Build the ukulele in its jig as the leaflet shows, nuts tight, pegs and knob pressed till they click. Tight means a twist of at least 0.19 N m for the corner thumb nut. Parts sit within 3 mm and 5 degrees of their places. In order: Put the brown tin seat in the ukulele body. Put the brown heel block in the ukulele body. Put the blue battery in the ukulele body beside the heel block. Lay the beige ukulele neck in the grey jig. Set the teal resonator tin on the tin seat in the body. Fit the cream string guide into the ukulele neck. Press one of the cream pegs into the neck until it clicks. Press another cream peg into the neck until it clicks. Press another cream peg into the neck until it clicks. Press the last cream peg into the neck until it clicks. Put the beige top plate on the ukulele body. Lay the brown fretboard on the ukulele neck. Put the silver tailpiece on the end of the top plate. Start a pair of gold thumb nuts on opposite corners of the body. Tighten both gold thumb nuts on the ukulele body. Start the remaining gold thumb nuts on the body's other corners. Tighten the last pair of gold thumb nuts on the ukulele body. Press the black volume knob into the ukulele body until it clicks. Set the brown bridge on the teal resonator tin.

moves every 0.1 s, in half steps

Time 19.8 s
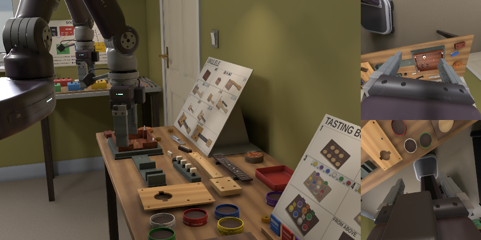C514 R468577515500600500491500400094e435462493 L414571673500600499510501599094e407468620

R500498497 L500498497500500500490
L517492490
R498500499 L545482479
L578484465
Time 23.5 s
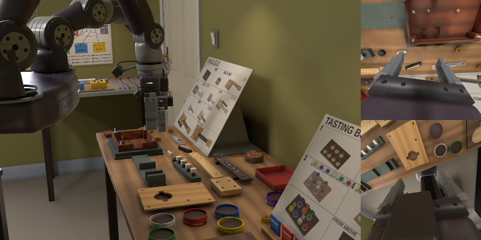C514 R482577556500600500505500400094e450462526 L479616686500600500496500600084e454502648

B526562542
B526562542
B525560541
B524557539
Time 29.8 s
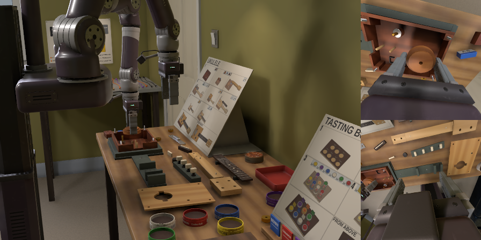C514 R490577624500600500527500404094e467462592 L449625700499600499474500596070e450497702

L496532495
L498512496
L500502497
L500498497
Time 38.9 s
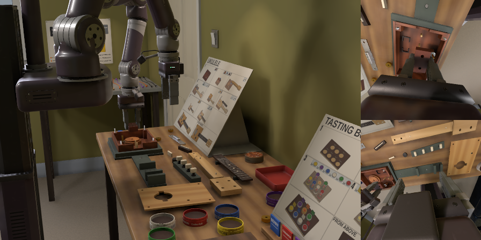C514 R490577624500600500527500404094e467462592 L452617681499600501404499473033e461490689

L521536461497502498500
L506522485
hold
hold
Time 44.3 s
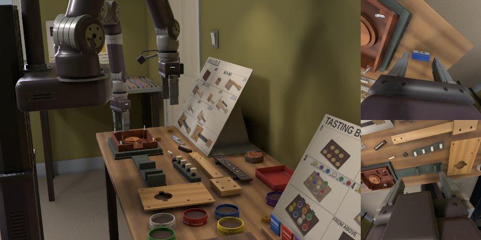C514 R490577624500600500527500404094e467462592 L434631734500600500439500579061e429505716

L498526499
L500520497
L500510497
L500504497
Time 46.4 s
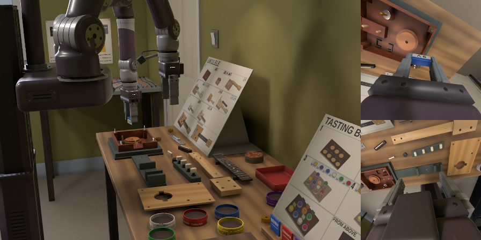C514 R490577624500600500527500404094e467462592 L449615710500600499455500589047e445488703

L562510399500522500500
L561520401498522499500
L553534415498520499500
L538550438498516499500
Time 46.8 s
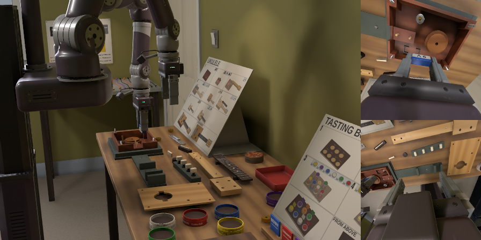C514 R490577624500600500527500404094e467462592 L461620691499600500470500595047e462492691

L520550463498510499500
L507534483
L499514494
L498504499
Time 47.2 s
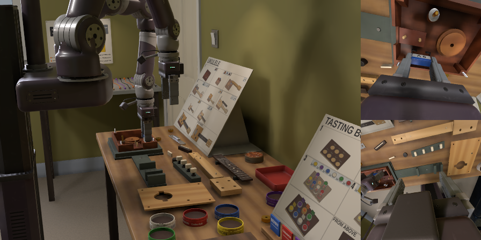C514 R490577625500600500527500404094e467462592 L464628686499600499474501597047e467500689

L500500497
hold
hold
L500504497
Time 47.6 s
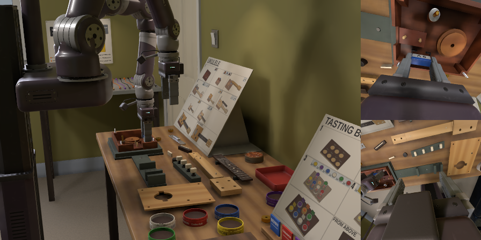C514 R490577624500600500527500404094e467462592 L464628686499600499474501597047e467500689

L498510496501500498500
L498510496
L500506497
L498504499
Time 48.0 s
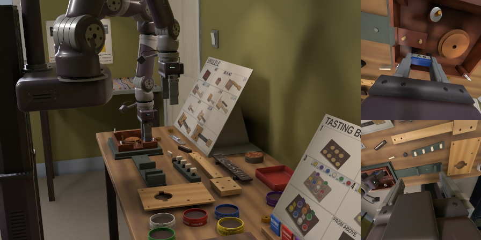C514 R490577625500600500527500404094e467462592 L464630686500600500474500597047e467502689

L498506499
L498508499
L500510497
L500506497
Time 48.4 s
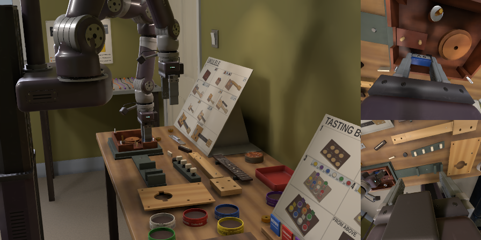C514 R490577624500600500527500404094e467462592 L464632686500600499474500597047e468504689

hold
hold
L498500499500500500510
L498500499500500500506
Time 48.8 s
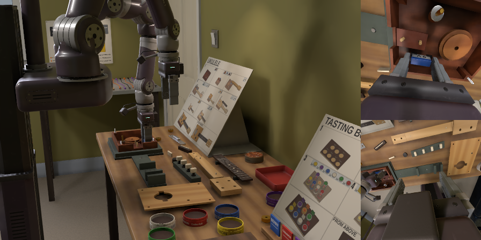C514 R490577624500600500527500404094e467462592 L464633686500600500474500597057e468505689

hold
hold
L500482497500496500500
L500454497500490500500
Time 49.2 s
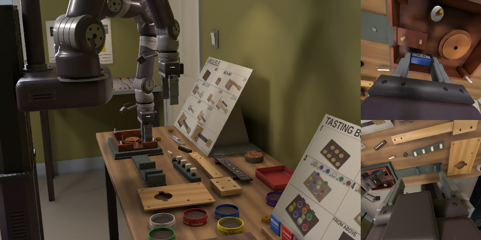C514 R490577625500600500527500404094e467462592 L464630686500600500472500596053e467504689

L499424504500470500500
L499402514500440500500
L502404531500422500500
L505418551500414500500
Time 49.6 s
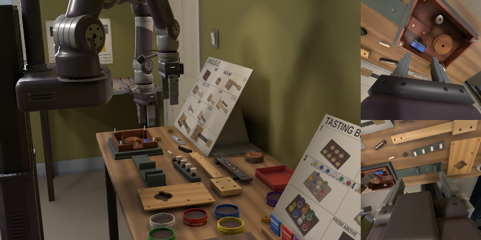C514 R490577624500600500527500404094e467462592 L465611691500600500433500574053e462485687

L508440570499410502500
L511464583499412502500
L511492590499412502500
L511520593500412500500
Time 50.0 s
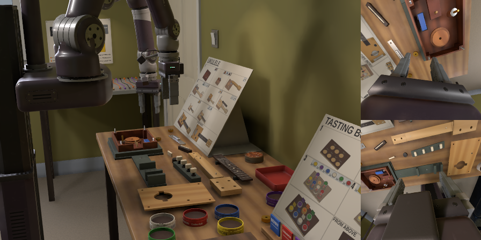C514 R490577625500600500527500404094e467462592 L468606709499600499402500518053e455480693

L508546573501418498500
L505566544503432500500
L501560518502452501500
L499530504503478500500
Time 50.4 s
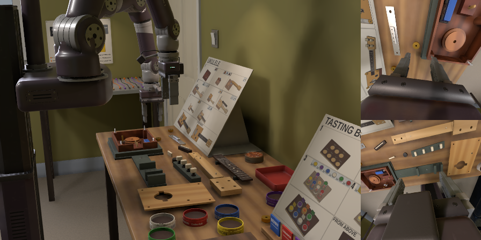C514 R490577625500600500527500404094e467462592 L469618718499600499403499474053e455493700

hold
L498498496
hold
B500498500
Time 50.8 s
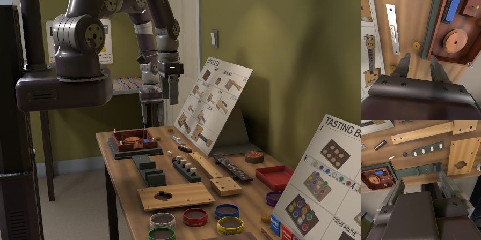C514 R490577624500600500527500404094e467462592 L469619718500600500404500474053e456494701

B502492500
L500498497500500500500 B503484500
B505475500
B506467500
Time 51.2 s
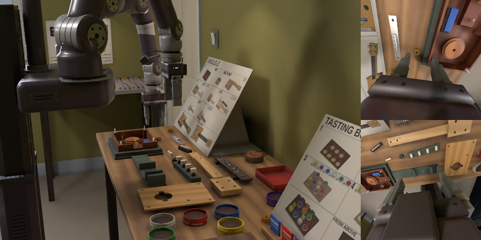C514 R494577618500600500527500404094e470462586 L472619711500600499403500474053e459494695

B508459501
B509452501
B511447500
B512442500
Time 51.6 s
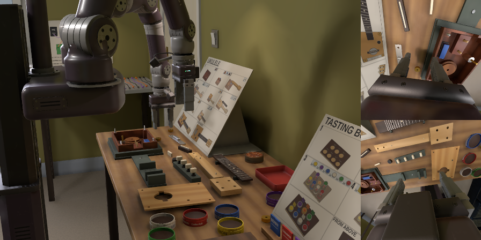C514 R503577598500600500527500404094e479462568 L482619691500600500404500474053e467494677

L498498499 B512436500
B512434501
B513431501
B514430500
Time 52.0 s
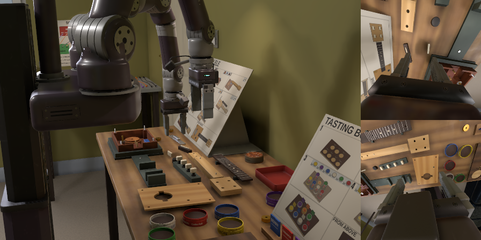C514 R516577572500600500527500404094e491462543 L494619665500600500404500473053e480494652

B514429500
B514431501
B513434501
B512437500
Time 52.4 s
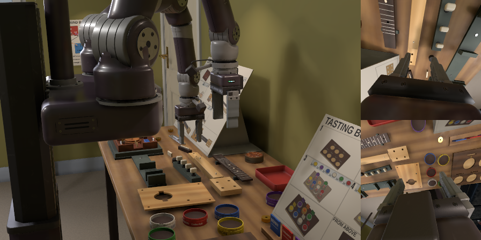C514 R530577545500600500528500404094e505462516 L508619639499600500404499473053e493494625

B511441500
B510446500
B509453500
B508460500
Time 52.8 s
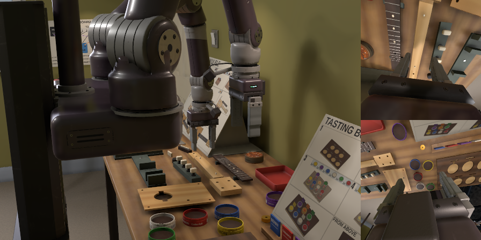C514 R540577525500600500528500404094e516462495 L518618618500600500404500473053e504494604

B507467501
B505476501
B503484500
hold
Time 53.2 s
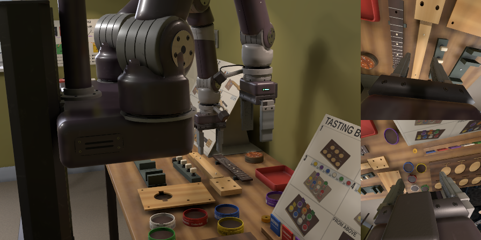C514 R545577517500600500528500404094e521462485 L522619610499600500404499473053e509494593

hold
hold
hold
hold
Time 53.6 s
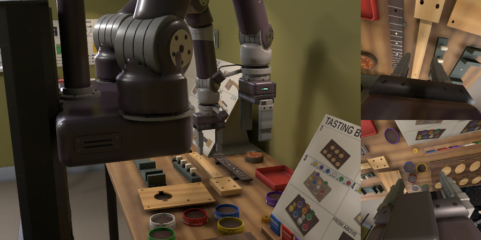C514 R544577518500600500528500404094e521462485 L522619611500600500404500473053e509494593

hold
hold
hold
hold
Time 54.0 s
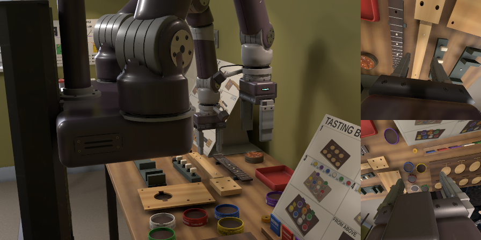C514 R544577517500600500528500404094e521462485 L522619610500600500404500473053e509494593

L506520492500500500497
L511538485500502500500
L508534489
L504520495
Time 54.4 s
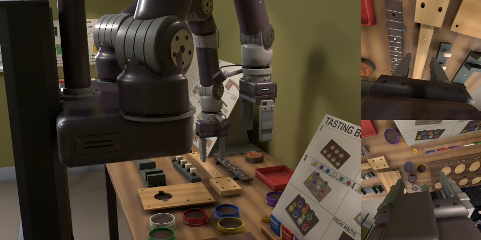C514 R544577517500600500528500404094e521462485 L524625609499600499403499474050e511499593

L500508497
hold
hold
hold
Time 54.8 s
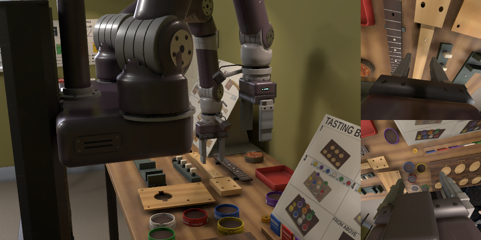C514 R544577517500600500528500404094e521462485 L524626609500600500403499474050e511501593

L497520498
L495544496
L495548496
L497538498
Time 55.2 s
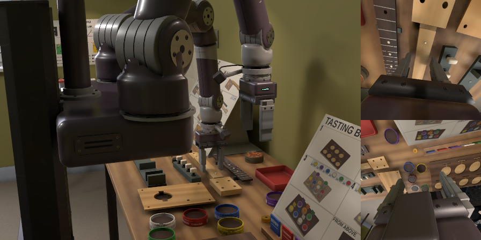C514 R544577517500600500528500404094e521462485 L523634609499600499403499474050e512507594

L497524498
L500514497
L500504497
hold
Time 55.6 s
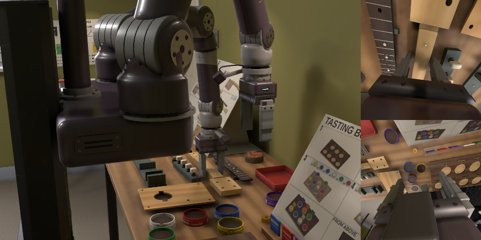C514 R544577517500600500528500404094e521462485 L523637608500600500403499474050e512511595

hold
L498498499500500500460
L498498499500500500460
L498498499500500500460
L500496497500500500490
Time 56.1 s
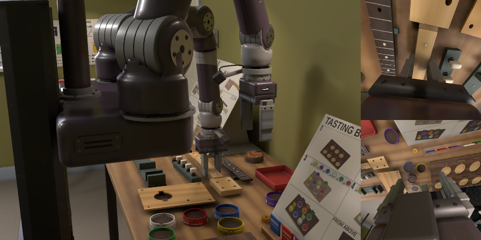C514 R544577517500600500528500404094e521462485 L523638609499600499403499474033e512511595

L500482497500500500490
L500456497500500500490
L490428500
L478406503
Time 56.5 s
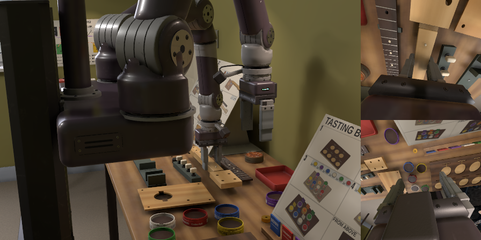C514 R544577517500600500528500404094e521462485 L522630609500600500403500474033e511503594

L452416514
L420446531
L398474541
L390488545
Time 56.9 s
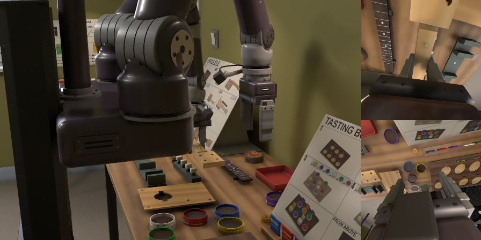C514 R544577517500600500528500404094e521462485 L508617615500600499403500474033e498492598

L391494544
L390496541
L388498541
L386498543
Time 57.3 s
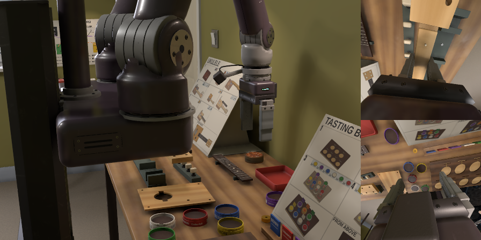C514 R544577517500600500528500404094e521462485 L485617625500600499403500474033e480492605

L399504540
L415516534
L443522520502500501500
L472520507
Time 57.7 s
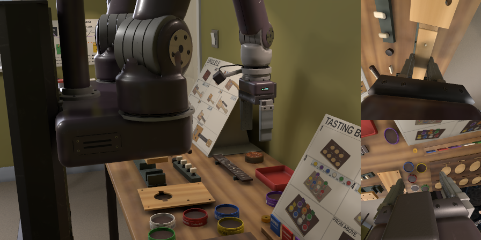C514 R544577517500600500528500404094e521462485 L468620632500600499403500474033e467496608

L493510500
L500502497
hold
hold
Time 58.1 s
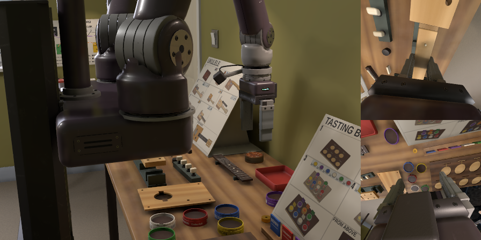C514 R544577517500600500528500404094e521462485 L467622632500600499403500474033e466498609

L498504499
L501510498
L501510498
L500506497
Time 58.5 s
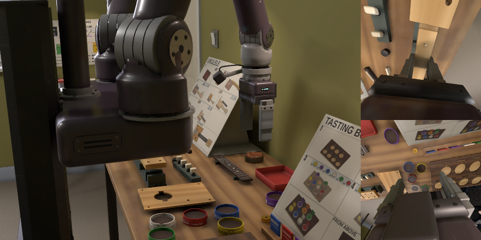C514 R544577517500600500528500404094e521462485 L467624632500600499403500474033e466500609

L500504497
L500506497
L498514499
L498520499
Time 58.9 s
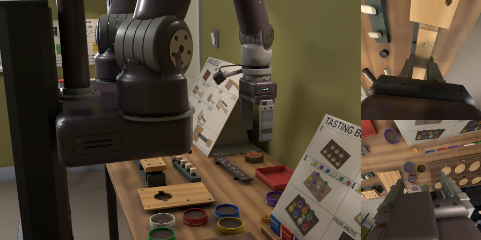C514 R544577517500600500528500404094e521462485 L467627632500600499403500474033e466502610

L500516497
L500508497
L500502497
hold
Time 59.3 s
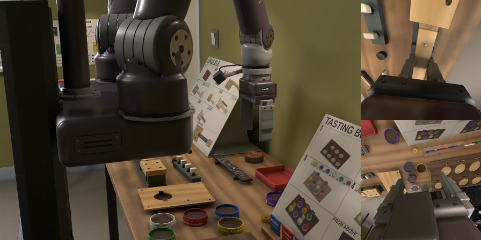C514 R544577517500600500528500404094e521462485 L467630632500600499403500474033e466505610

hold
R509490467500500500485 L498500499500500500517
R520482433 L500494497
R525486402 L500470497500496500500
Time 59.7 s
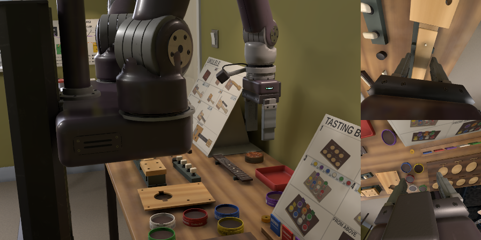C514 R546575511500600500528500404079e522459480 L467630632500600499403500474050e466505610

R527494379 L499440492501488498500
R526500367 L498416469501468498500
R525504365 L498408442500446500500
R526506367 L497424413499430502500
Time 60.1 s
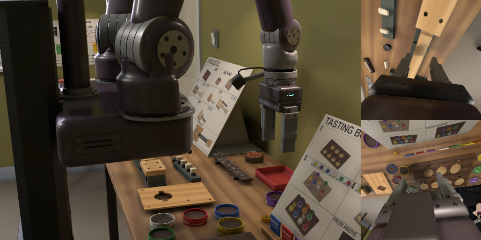C514 R552575485500600501528501404079e526456466 L467614626500600500412500453050e466489605

R524508369 L497448393497422500500
R527512369e510500463 L496468380498420499500e498454476
R532514369e530508433 L496482378500426500500e499472484
R538516374498502499500e520504460 L496490390498438499500e500488490
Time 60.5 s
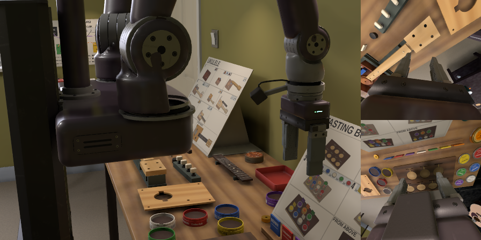C514 R559577458500600501528501404079e531456451 L466606603500600500451500413050e466478599

R542520375 L499496410498454499500
R551524376 L499506444498474499500
R560526381 L498510479
R571532393 L501508496
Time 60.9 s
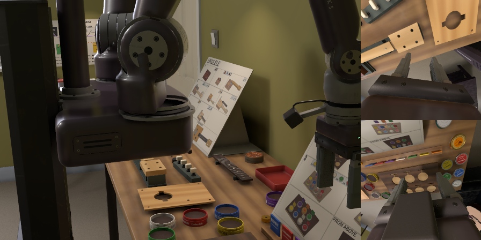C514 R569582433500600502527502404079e539462436 L466607590501600500471500404050e465479599

R581540403 L500502500499500502500
R592548422
R601556440
R602568463
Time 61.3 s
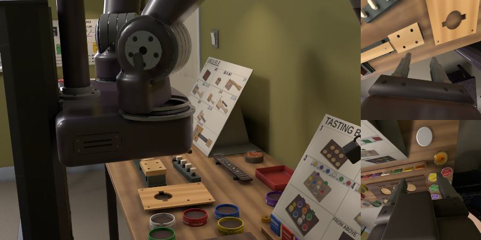C514 R589593416499600501527501404079e551477425 L466607590500600500471500404050e466480599

R597580479 L498500499
R583594492 L498500499
R566604501
R542604504
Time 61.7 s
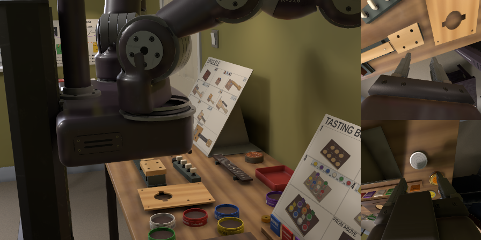C514 R606612414499600500527501404079e563501424 L466607590500600499471499404050e466480599

R522594504
R507562500
R500532500
R500510500
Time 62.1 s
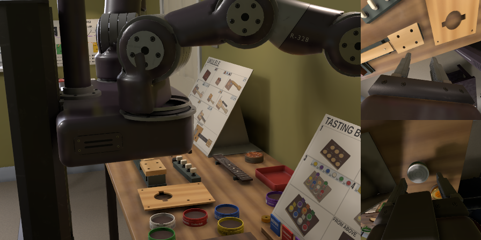C514 R609626414500600500527500404079e565516424 L466607590500600499471499404050e466480599

hold
hold
hold
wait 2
R496498499
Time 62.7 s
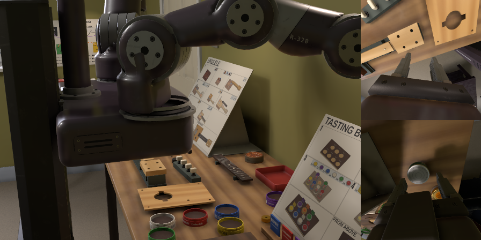C514 R610627414500600500527500404079e565516424 L466607590500600499471499404050e466480599

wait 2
R498498499
hold
R498502499
R500518507
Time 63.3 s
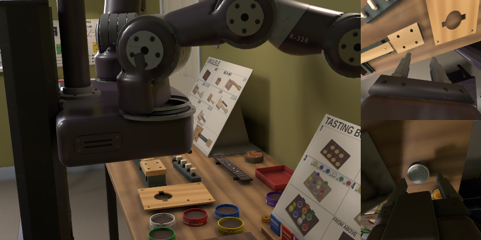C514 R609627414500600500527500404079e565516424 L466607590500600499471499404050e466480599

R501536513499502502500
R501538508
R500532503
R500522500
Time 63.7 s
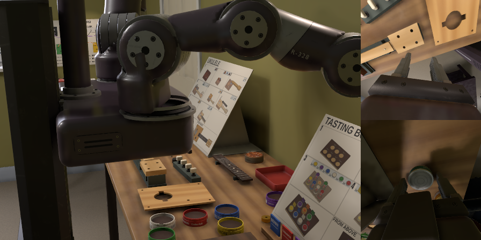C514 R610635416499600499526500403079e566524426 L466607590500600499471499404050e466480599

R498512499
R500504497
R498500499
hold
